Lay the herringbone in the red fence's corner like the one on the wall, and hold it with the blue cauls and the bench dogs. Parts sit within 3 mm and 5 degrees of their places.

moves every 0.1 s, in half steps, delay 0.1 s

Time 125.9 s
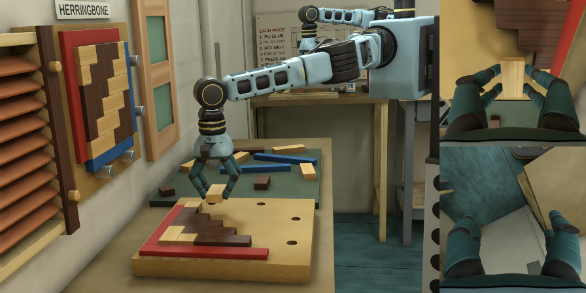C514 R587553747500600500436500423112t519434631i519566631m481566631r481434631e663510754 L494591515500600500402500520031t519523630i519477631m481477631r481524631e568526536

hold
hold
L503498503
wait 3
L501522502
L498544501499502498500
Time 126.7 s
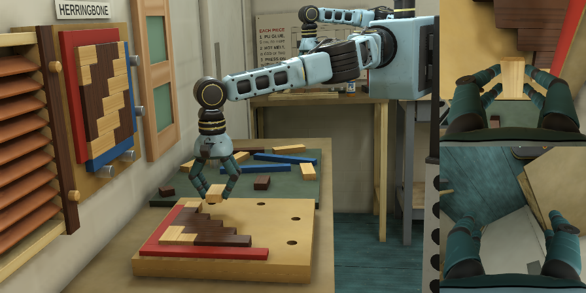C514 R587553747500600500436500423112t519434631i519566631m481566631r481434631e663510754 L494591515499600500402500520031t519523630i519477631m481477631r481524631e568526536

L499558498
L500550500
L502532499
hold
L504502499501500502500
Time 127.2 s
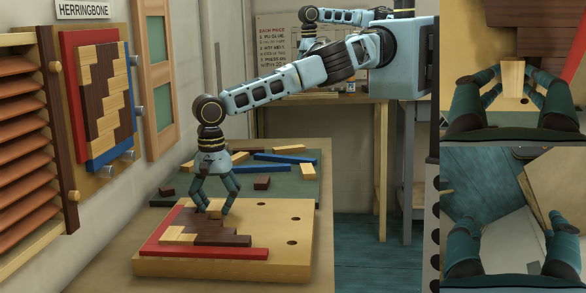C514 R587553747500600500436500423112t519434631i519566631m481566631r481434631e663510754 L493601515501600499402501521031t519523630i519477631m481477631r481524631e564527538

hold
L503498500
hold
Lt500497500i500506499m500506499r500494499
Lt501500500i500500499m500501500r500501500
Lt500502500i500498500m500498500r500502500
Lt500503500i500497500m500497500r500503500
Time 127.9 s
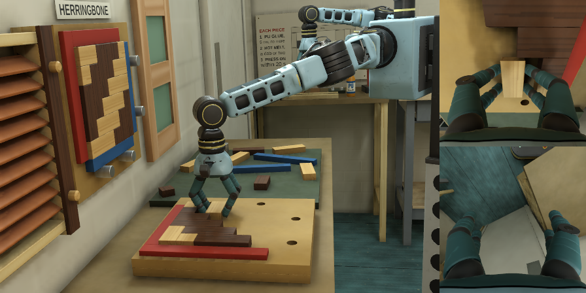C514 R587553747500600500436500423112t519434631i519566631m481566631r481434631e663510754 L494602515500600500402500521032t519524631i519476631m481476631r481525631e564527538

L503496500502500509500
L506490501504500525500i500498500m500497500e553508470
L507484499507500538500t500501500i500498500r500501500e581510461
L507482499509500547500t500502500m500498500r500501500e597516461
L499484498509500539500r500501500
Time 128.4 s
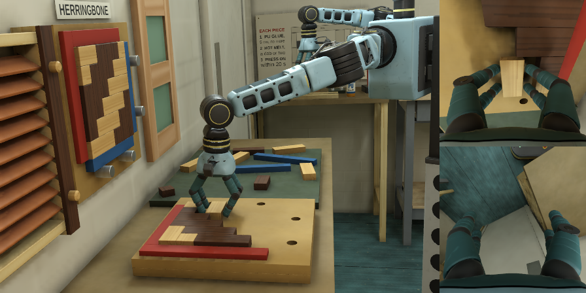C514 R587553747500600500436500423112t519434631i519566631m481566631r481434631e663510754 L493601515489599502403489521038t519527631i519473631m481473631r481527631e572528534

L479490496507500525500i500499500m500499500r500501500
L466494496
L462498500
L473498501
L487498503498500501500
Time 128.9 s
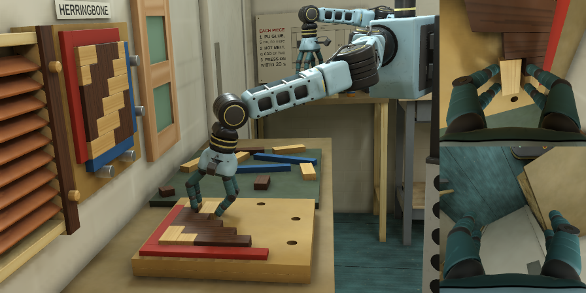C514 R587553747500600500436500423112t519434631i519566631m481566631r481434631e662510754 L489599515472596506406472520041t519529631i519471631m481471631r481528631e576530533

hold
hold
hold
L500498500
L503498500t500507501i500495501m500495500r500507501
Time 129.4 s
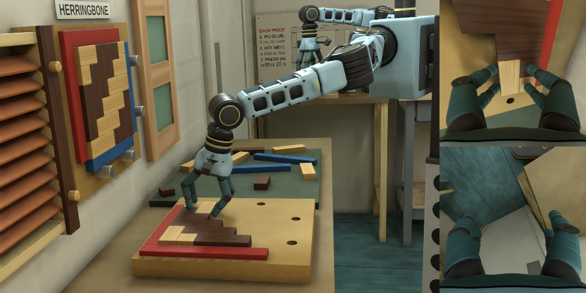C514 R587553747500600500436500423112t519434631i519566631m481566631r481434631e663510754 L487599515472596506406471520043t519529631i519470631m481470631r481528631e574530533

L509496498t500519500i500481500m500480499r500519500
L513492500t500529500i500465498m500465498r500530500
L508472514t500529500i500468499m500468499r500531500
L499452537499502498500i500480499m500481499
L484454572499506496500i500493500m500493500r500511499
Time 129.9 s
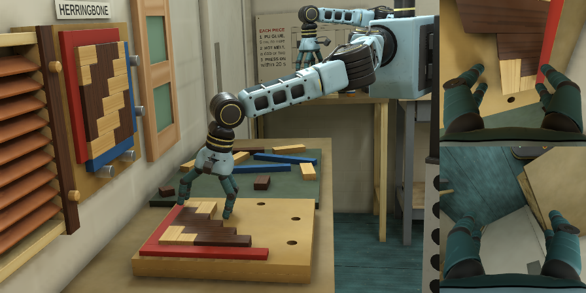C514 R587553747500600500436500423112t519434631i519566631m481566631r481434631e663510754 L488598515472596506406471520100t519557632i519441631m481441631r481555632e576529533

L472472602497510493500e470492511
L465490623495512491500e460494517
L463498630495512491500e449496523
L466502630495512491500e446496528
L470500629497512493500
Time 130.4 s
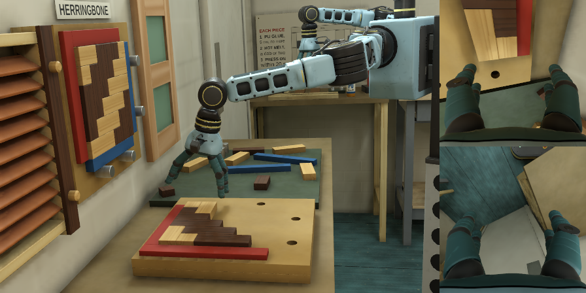C514 R587553747500600500436500423112t519434631i519566631m481566631r481434631e663510754 L482592536477597504406477526112t519566631i519434631m481434631r481566631e571527535

L478500633498512491500
L486500632498512491500
L492502634497512490500
L498502632497512490500
L505502634498512491500
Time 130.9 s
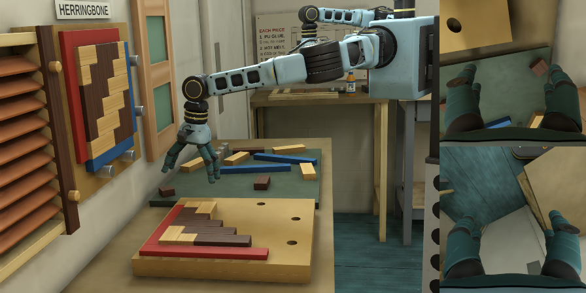C514 R587553747500600500436500423112t519434631i519566631m481566631r481434631e663510754 L477593564484599503408484535112t519566631i519434631m481434631r481566631e559526542

L510500633498512491500
L514500632498512491500
L517500633498514491500
L520502633498514491500
L522502633498512491500
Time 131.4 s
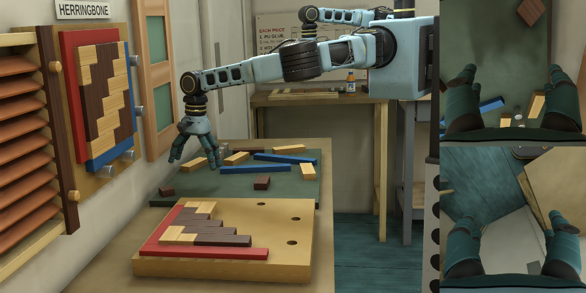C514 R587553747500600500436500423112t519434631i519566631m481566631r481434631e663510754 L478594592491600502410491544112t519566631i519434631m481434631r481566631e548526552

L526500631498512491500e449496574
L527500627498512491500e452494577
L526500615498512491500
L524500596499508493500
L516498562499506496500
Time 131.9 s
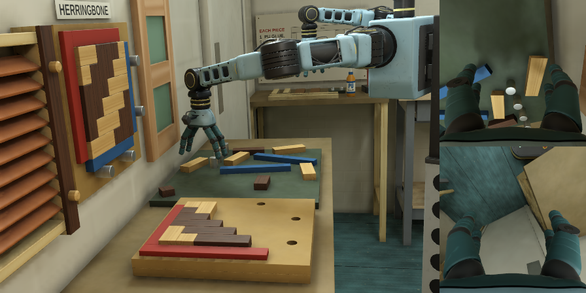C514 R587554747500600500436500423112t519434631i519566631m481566631r481434631e663510754 L483594620498600500414498552112t519566631i519434631m481434631r481566631e538525567

hold
L505498506
hold
hold
hold
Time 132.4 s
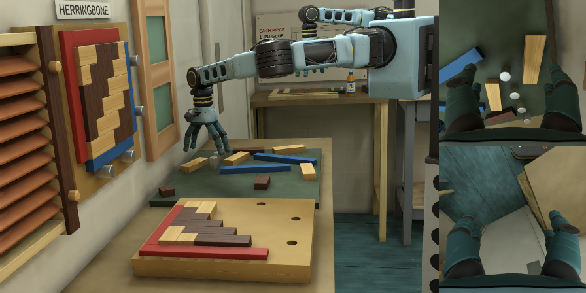C514 R587553747500600500436500423112t519434631i519566631m481566631r481434631e663510754 L485594628500600500416500554112t519566631i519434631m481434631r481566631e536525572

L504504476505500496500
L504508451510500490500
L506512431513500487500
L505514424513500484500
L506520431518500481500
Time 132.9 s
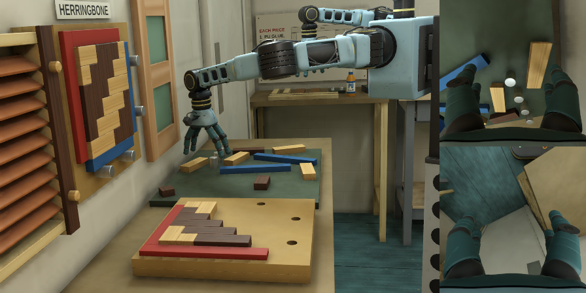C514 R587553748500600500436500423112t519434631i519566631m481566631r481434631e663510754 L485596622504600504416502554112t519566631i519434631m481434631r481566631e538526567

L505524442520500477500
L502524465516500482500
L503520485
L503512500
L507504512
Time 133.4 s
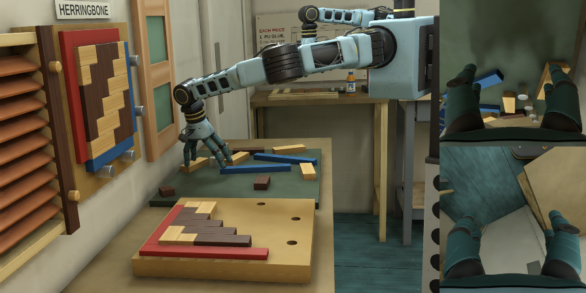C514 R587553747500600500436500423112t519434631i519566631m481566631r481434631e663510754 L486601611517597515417506555112t519566631i519434631m481434631r481566631e540528564

L511500527
L516498546
L519498556
L520498561t499501500
L519498559
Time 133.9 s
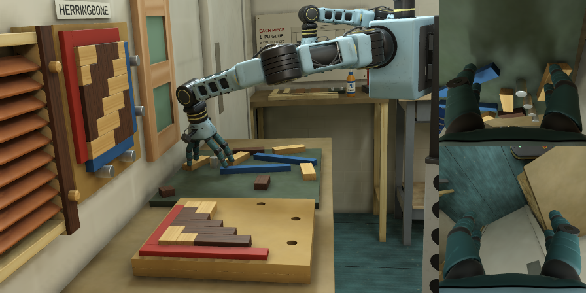C514 R587553747500600500436500423112t519434631i519566631m481566631r481434631e663510754 L488601617517597515416506555112t519566631i519434631m481434631r481566631e539528566

L519498556
L516498549
L514498540t500499500
L510492525
L505484516498500501500
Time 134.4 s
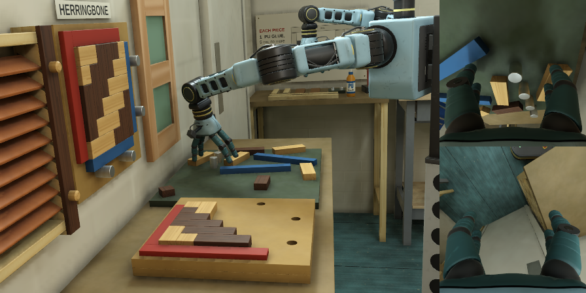C514 R587553747500600500436500423112t519434631i519566631m481566631r481434631e663510754 L491601629517597515416506555112t518567631i519434631m481434631r481566631e537529570

L494478528492500509500e488486527
L483476549484500518500
L475480571482500522500
L471486582483500521500
L471490585487500518500
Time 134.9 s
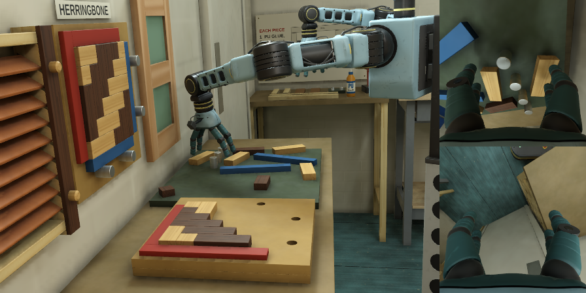C514 R587553747500600500436500423112t519434631i519566631m481566631r481434631e663509754 L488598636510599508416504554112t518566631i519434631m481434631r481566631e534526577

L473492581488500514500
L481494556493500511500
hold
hold
hold
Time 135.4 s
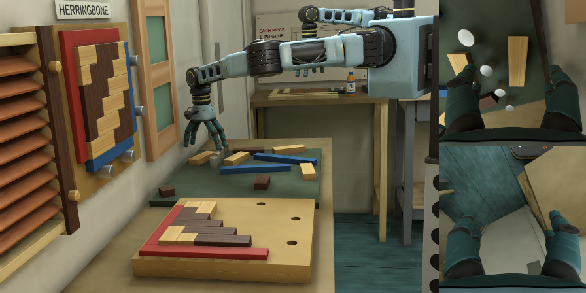C514 R587554748500600500436500423112t519434631i519566631m481566631r481434631e663509754 L483596651501600501416500554112t518566631i519434631m481434631r481566631e532526593

L502498499
hold
hold
Lt500488500i500512500m500512500r500488500
hold
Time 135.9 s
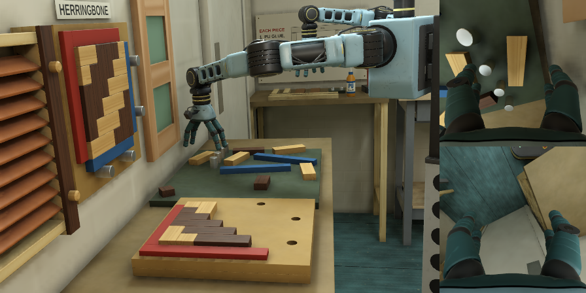C514 R587553747500600500436500423112t519434631i519566631m481566631r481434631e663509754 L483596651500600501416500554112t518566631i519434631m481434631r481566631e532526593

Lt500490499i500510499m500511499r500490499
Lt500490499i500510499m500510499r500490499
Lt500489500i500511500m500511500r500489500
Lt500488500i500512500m500512500r500488500
Lt500488500i500512500m500512500r500488500
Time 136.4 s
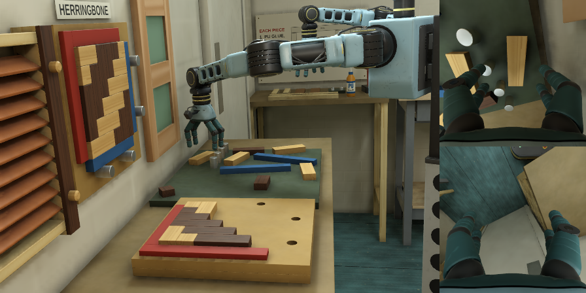C514 R587553747500600500436500423112t519434631i519566631m481566631r481434631e663509754 L483596651500600501416500554080t518547631i519451631m481451631r481549631e532526593

Lt500488500i500511500m500512500r500489500
Lt500495500i500511500m500512500r500489500
Lt500495500i500505500m500505500r500495500
Lt500496500i500505500m500505500r500495500
Li500504499m500504499r500496499
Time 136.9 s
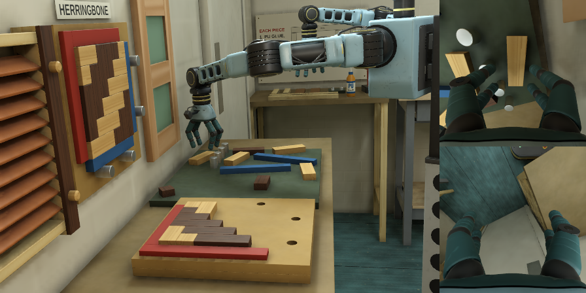C514 R587553747500600500436500423112t519434631i519566631m481566631r481434631e663509754 L483596651500600501416500554051t518534631i519466631m481467631r481534631e532526593

Lt500494499i500510498m500510498r500490498
Lt500499500i500502500m500501500r500499500
Lt500501500
Li500497501
hold
hold
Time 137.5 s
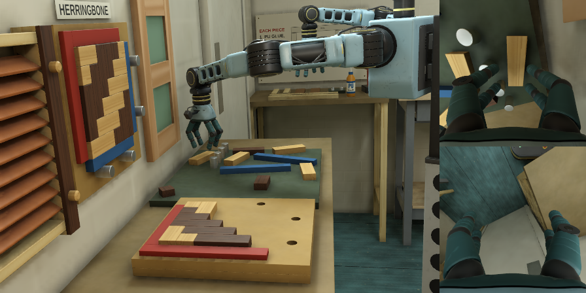C514 R587553747500600500436500423112t519434631i519566631m481566631r481434631e663509754 L483596651500600501416500554044t518530631i519470631m481470631r481530631e532526593

L497510500500498503500
L488530502499498506500
L487548503501498507500
L491554502
L497544500
L502526499
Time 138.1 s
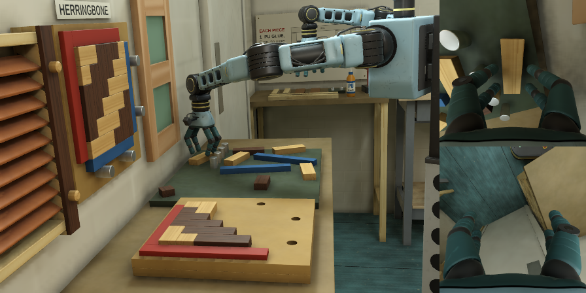C514 R587553747500600500436500423112t519434631i519566631m481566631r481434631e663509754 L480603651497600501415497553044t518530631i519470631m481470631r481530631e532529595

hold
hold
hold
hold
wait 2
L503496497
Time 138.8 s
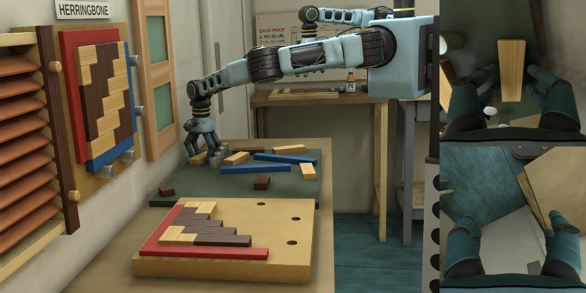C514 R587553747500600500436500423112t519434631i519566631m481566631r481434631e663509754 L480607651497600501415497553044t518530631i519470631m481470631r481530631e532531596

hold
L503498497
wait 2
Lt500495500i500505500m500505500r500495500
hold
Lt500495500i500505500m500505500r500495500
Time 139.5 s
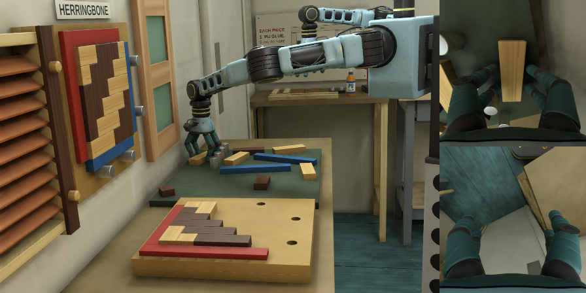C514 R587553747500600500436500423112t519434631i519566631m481566631r481434631e663509754 L480607651497600501415497553040t518528631i519472631m481472631r481528631e532531595

Lt500498500i500502500m500502500r500498500
Lt500497500i500506499m500506499r500494499
L502492499t500494498i500511497m500510497r500489497
L502462499t500491498i500514496m500513496r500486496
L506430495
L518414475
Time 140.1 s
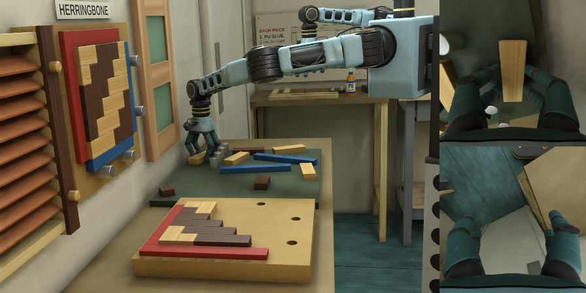C514 R587553747500600500436500423112t519434631i519566631m481566631r481434631e663510754 L480605651497600501415497553031t518524631i519476631m481477631r481524631e532530595

L531418449500496500500t500493498r500488497
L534444414500494500500
L531470388500492497500
L521490370500490497500
L514498363500490497500
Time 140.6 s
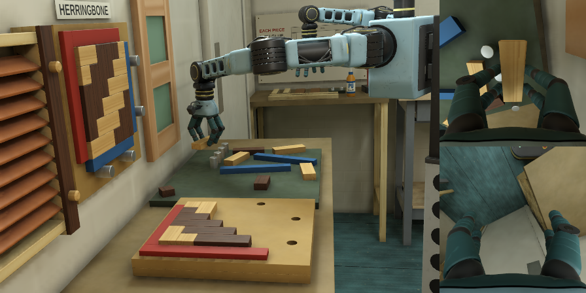C514 R587553747500600500436500423112t519434631i519566631m481566631r481434631e663510754 L485591639496600502414496551031t518523631i519476631m481477630r481524631e534524579

L508502360499490498500
L509502362497490497500
L514500363497490497500
L516498364499490498500
L519498364499490498500
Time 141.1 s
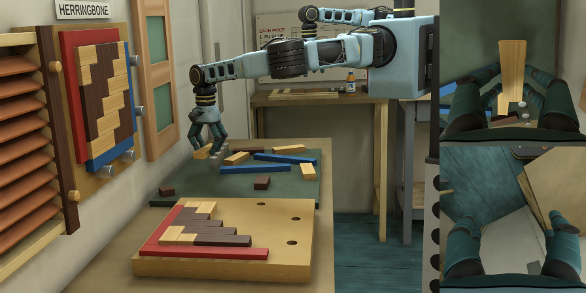C514 R587553747500600500436500423112t519434631i519566631m481566631r481434631e663510754 L487591610498600501410497544031t518523631i519476631m481477630r481524631e544525557

L522500364499490498500
L523500366499490498500e565508443
L523498366499490498500e564510449
L523498366499490498500e565514453
L523498366499490498500
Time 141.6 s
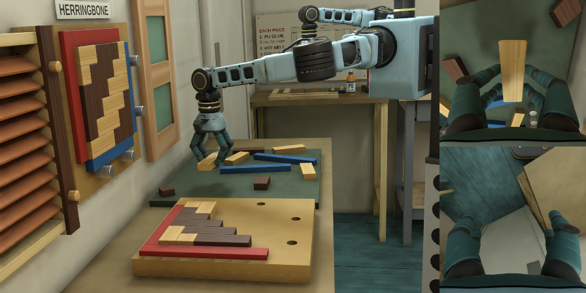C514 R587553747500600500436500423112t519434631i519566631m481566631r481434631e663510754 L491591581498600501407498538031t518523631i519476631m481477630r481524631e558526543

L523500366499490498500
L524500368499490498500
L524498368499490498500
L523498366497490500500e539506482
L523498366497490500500e530508486
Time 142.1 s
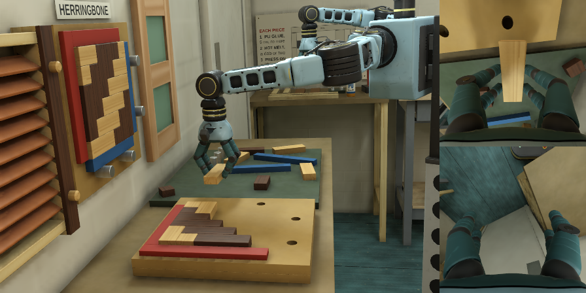C514 R587553747500600500436500423112t519434631i519566631m481566631r481434631e663510754 L495592553499600501405499531031t518523631i519476631m481477630r481524631e570527535

L522498367497490500500e525506490
L523498369499490498500e516504495
L521498370500490500500
L520498384498490501500
L518500401497492500500
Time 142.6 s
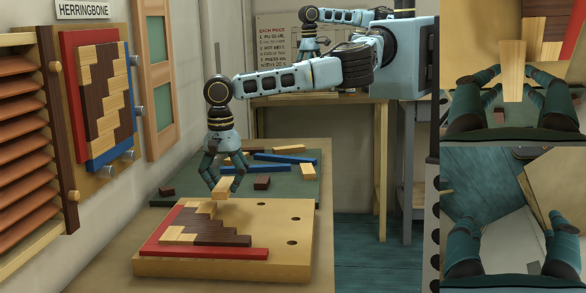C514 R587553747500600500436500423112t519434631i519566631m481566631r481434631e663510754 L499592524500600501403500524031t518523631i519476631m481477630r481524631e575529533

L513498436
hold
hold
hold
hold
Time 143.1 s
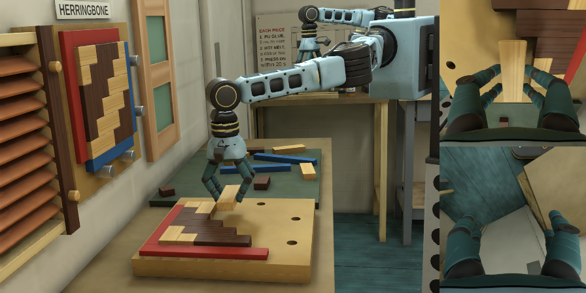C514 R587553747500600500436500423112t519434631i519566631m481566631r481434631e663510754 L502592511501600501402500520031t518523631i519476631m481477630r481524631e574528533

hold
hold
hold
L501498502
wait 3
L504520502
L507542502500500503500
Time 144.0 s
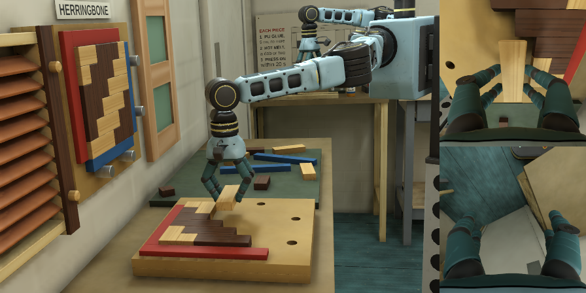C514 R587553747500600500436500423112t519434631i519566631m481566631r481434631e663510754 L501592511500600500402500520031t518523631i519476631m481477630r481524631e574528533

L507552502
L506546501
L504528502
L503514500
hold
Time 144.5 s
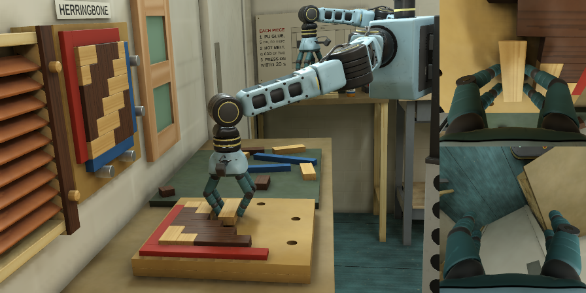C514 R587553747500600500436500423112t519434631i519566631m481566631r481434631e663510754 L502601511499600500402500520031t518523631i519476631m481477630r481524631e574529533

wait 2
Lt500495499i500510498m500509498r500491498
Lt500498499i500503499m500503499r500497499
Lt500501500i500499500m500499500r500501500
L503496500501502504500t500503500i500497500m500497500r500503500
L504492499504502515500t500504500i500496500m500496500r500504500e532512489
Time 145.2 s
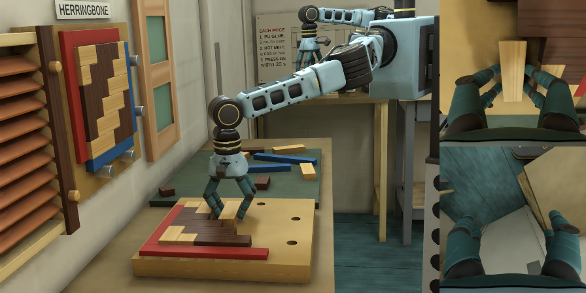C514 R587553747500600500436500423112t519434631i519566631m481566631r481434631e663510754 L502601511499600500402499520034t518525631i519475631m481475631r481525631e574529534

L506488501507502531500i500497500m500497500r500503500e563520480
L507484499510500541500
L504484499509500544500
L489488496506500533500t500501500i500499500r500501500
L472492494m500499500
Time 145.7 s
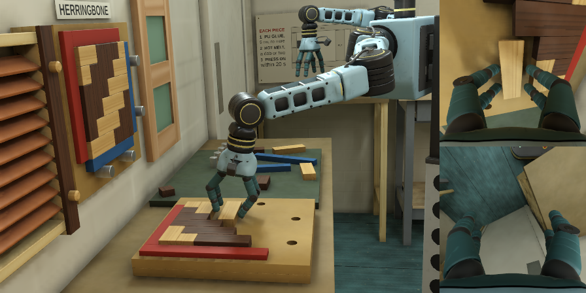C514 R587553747500600500436500423112t519434631i519566631m481566631r481434631e663510754 L502599511476597505405476521041t518528631i519472631m481472631r481528631e586533530

L463496496
L469498499501500502500
L481498502
hold
hold
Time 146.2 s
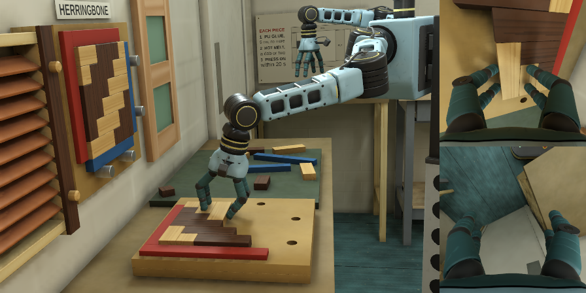C514 R587553747500600500436500423112t519434631i519566631m481566631r481434631e662510754 L495599511472596506406471520043t518529631i519470631m481471631r481529631e583534531

hold
hold
hold
L510498500t500502500i500499500m500498500r500503500
L514494502
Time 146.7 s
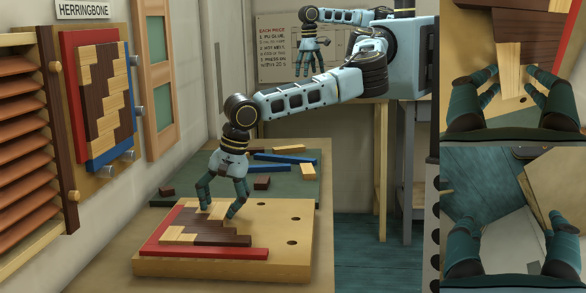C514 R587553747500600500436500423112t519434631i519566631m481566631r481434631e663510754 L495599511472596506407471520043t518529631i519470631m481470631r481529631e583534531

L515472519i500499500r500502500
L514452546499502498500
L512454582497506497500e525486493
L515472614497508493500e522490495
L515488634497510493500e506494498
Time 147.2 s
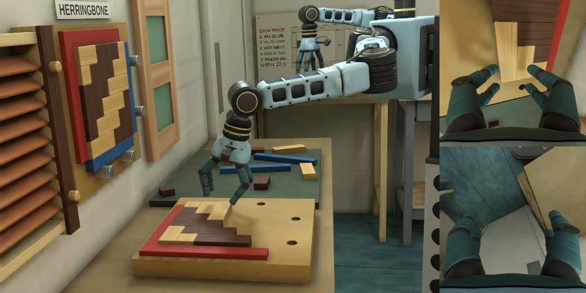C514 R587553747500600500436500423112t519434631i519566631m481566631r481434631e663510754 L498592519472596505407472522045t518531631i519469631m481469631r481531631e587532530

L515496640497510490500e497488500
L514498642498510491500e488490502
L517500643498512491500e477488503
L516498644498512491500e467492506
L516498644498512491500e450492512
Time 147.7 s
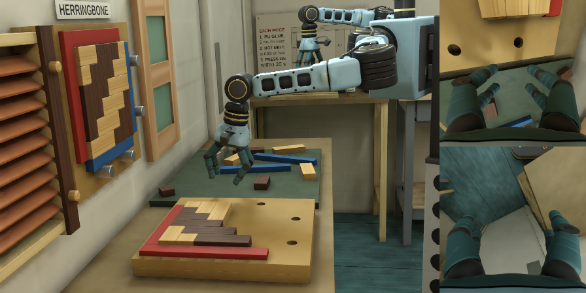C514 R587553747500600500436500423112t519434631i519566631m481566631r481434631e663510754 L500592549479598504407479530046t518531631i519469631m481469631r481531631e587529529

L516498644497510490500e443496515
L514500642498510491500
L516500641498510491500
L516500641498512491500
L517498640498512491500
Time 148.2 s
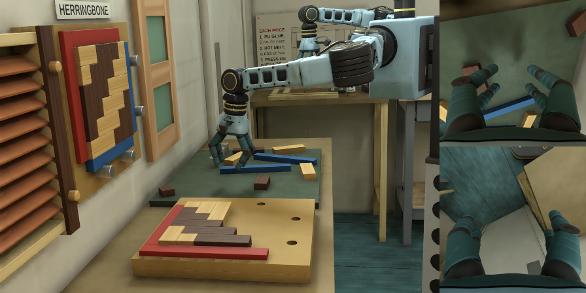C514 R587553747500600500436500423112t519434631i519566631m481566631r481434631e663510754 L503592579485599503408486537046t518531631i519469631m481469631r481531631e575528533

L516498641498512491500
L516498641498510491500
L516498641498510491500
L516498641498510491500
L516498641498512491500
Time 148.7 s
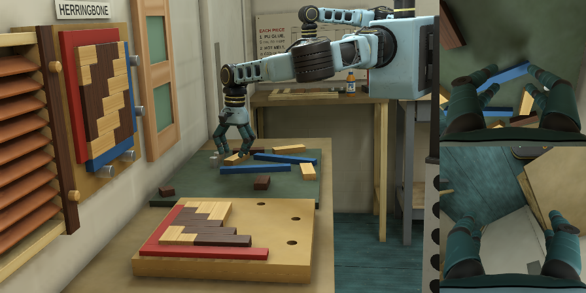C514 R587553747500600500436500423112t519434631i519566631m481566631r481434631e663510754 L506592609492600501411493545046t518531631i519469631m481469631r481531631e556526544

L517498640500512490500
Re497502500 L516498638501510492500e428490609
L515498624499510493500
L511498604499508496500
L510506567
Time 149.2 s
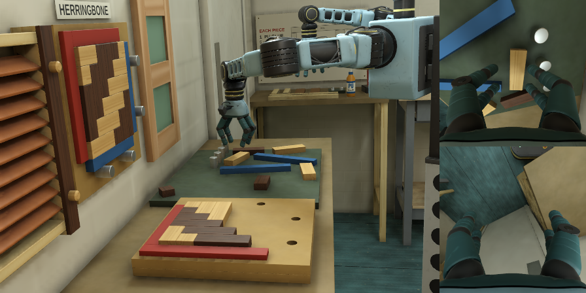C514 R587553747500600500436500423112t519434631i519566631m481566631r481434631e663510754 L509592638499600499414499552046t518531631i519469631m481469631r481531631e539524566

L505512532502502499500
L503514507
L502512499
hold
hold
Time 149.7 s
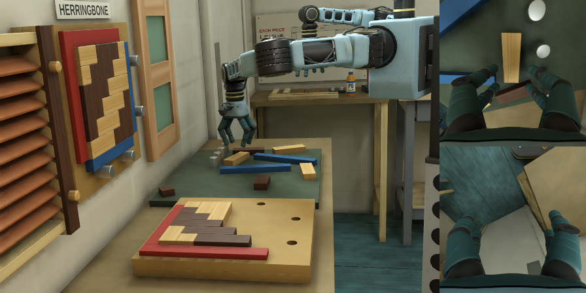C514 R587553747500600500436500423112t519434631i519566631m481566631r481434631e663510754 L510595644500600500415500553046t518531631i519469631m481469631r481531631e535524574

hold
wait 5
L503498497
hold
hold
hold
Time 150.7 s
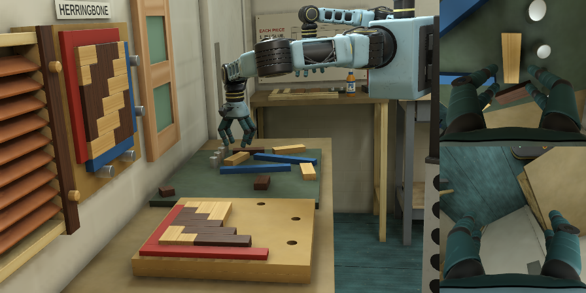C514 R587553747500600500436500423112t519434631i519566631m481566631r481434631e663510754 L510595644500600500415500553046t518531631i519469631m481469631r481531631e536525573

L491504476
L482512455
L479532445
L482548453
L489556470
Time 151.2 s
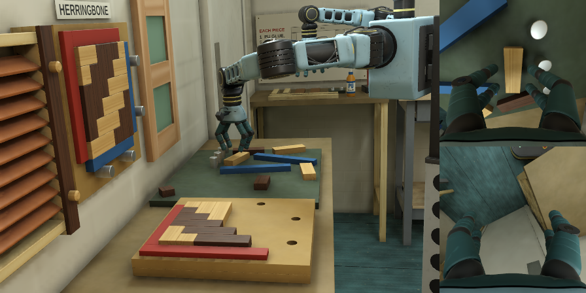C514 R587553747500600500436500423112t519434631i519566631m481566631r481434631e663510754 L507598637500600500415500553046t518531631i519469631m481469631r481531631e537525570

L496554485
L499536496
hold
hold
hold
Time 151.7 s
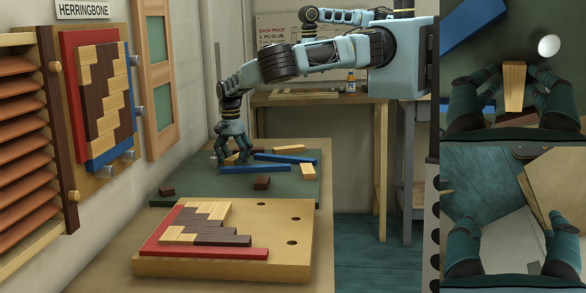C514 R587553747500600500436500423112t519434631i519566631m481566631r481434631e663510754 L505607635500600500415500553046t518531631i519469631m481469631r481531631e537528569

Lt500496500i500505500m500504500r500495500
hold
Lt500496500i500505500m500505500r500495500
Lt500496500i500505500m500504500r500495500
Lt500496500i500504500m500504500r500495500
L503494500501498502500t500499500i500501500m500501500r500499500
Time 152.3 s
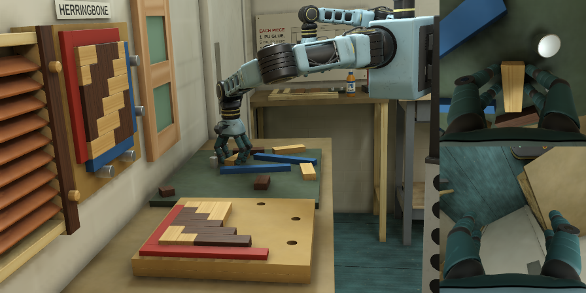C514 R587553747500600500436500423112t519434631i519566631m481566631r481434631e663510754 L505607635500600500415500553036t518526631i519474631m481473631r481526631e537528569

L504466499t500498500i500506499m500504500r500496499
L502434496500500500500t500495499i500511497m500509498r500491498
L496416473t500493498i500514496m500513497r500487496
L486418444500500500500t500493498m500511497
L478444412500498500500
